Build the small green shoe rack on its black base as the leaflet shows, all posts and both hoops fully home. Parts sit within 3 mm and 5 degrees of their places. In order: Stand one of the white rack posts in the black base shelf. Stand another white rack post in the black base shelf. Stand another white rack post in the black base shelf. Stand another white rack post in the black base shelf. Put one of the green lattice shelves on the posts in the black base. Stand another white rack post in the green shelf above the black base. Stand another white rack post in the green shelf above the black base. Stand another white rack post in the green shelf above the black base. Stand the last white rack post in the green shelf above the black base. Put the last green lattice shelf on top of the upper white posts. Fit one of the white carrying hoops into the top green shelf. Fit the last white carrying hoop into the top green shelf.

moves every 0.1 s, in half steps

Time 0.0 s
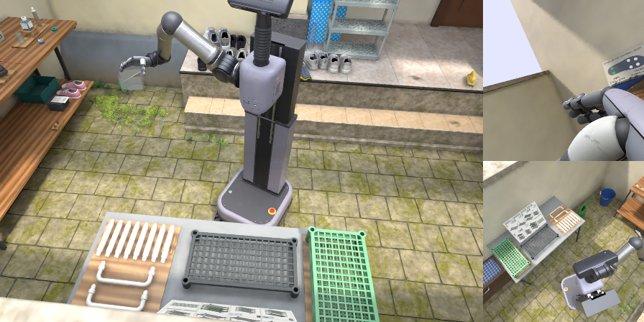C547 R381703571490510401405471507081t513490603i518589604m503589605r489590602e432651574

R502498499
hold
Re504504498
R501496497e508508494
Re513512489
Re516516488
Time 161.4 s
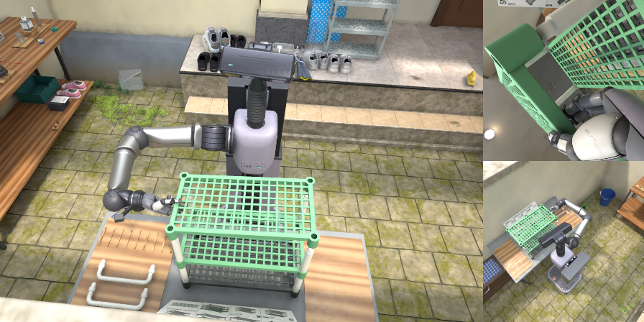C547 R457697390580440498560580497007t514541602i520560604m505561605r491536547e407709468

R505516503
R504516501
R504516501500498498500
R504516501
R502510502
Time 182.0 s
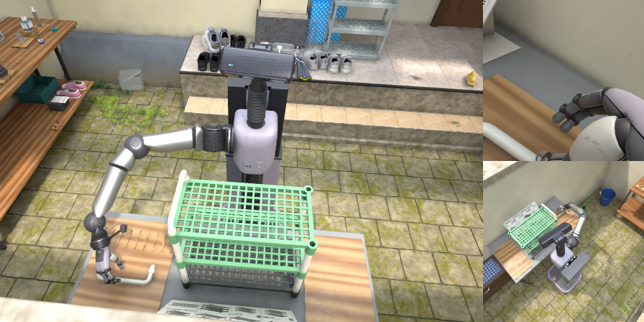C547 R397778370539592491490495401033t513517604i520562605m505562605r492534555e408711459

hold
hold
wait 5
R505518503t500501500
R507540503t500505500i499497500m500497500r500500499
R507550503502502500500t500500501i499500500m500499500r500500501
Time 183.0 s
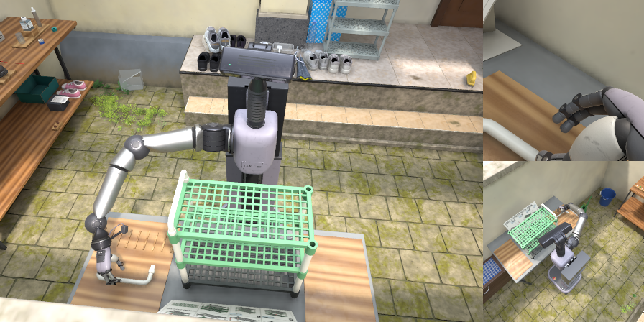C547 R398781370539592492491495401031t513518604i520562605m505561605r492534555e409712458

R504548501t500504500i500497500m500497500r500500499
R502540502t500500501m500499500r500500501
R502534502t500504500m500498500
R502528502t500499500m500499500
R502524502t500499500
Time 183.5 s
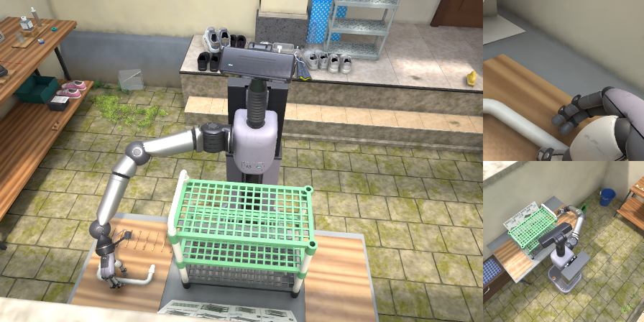C547 R398790370539592492490496401025t513521605i520559605m505559605r492534556e410715455

R502516502
hold
Rm500501500
hold
hold
Rt500506500i500496500m500496501
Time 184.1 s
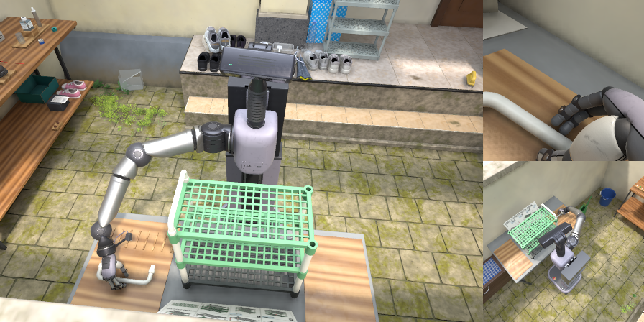C547 R398792370539592492490495401027t513520605i520559605m505559605r492534556e410716454

hold
Rt500506500i500495500
Rt500505500i500495500m500494500
Rt500505500i500495500m500494500
Rt500505500i500495500m500494500
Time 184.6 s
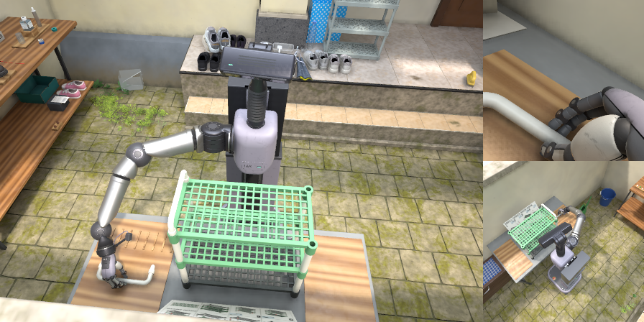C547 R398792370539592491490495401013t513527605i520552606m506553606r492534556e410716454

Rt500500499i499500500m500494500
Rt500505498i499498499m499498499
R502492502t501510497i499496499m499496498r500500498
R502472502t501514496i499494498m499495497
R500446502493500504500r500500497
R502422502481502506500t501508498i500496499m500496498
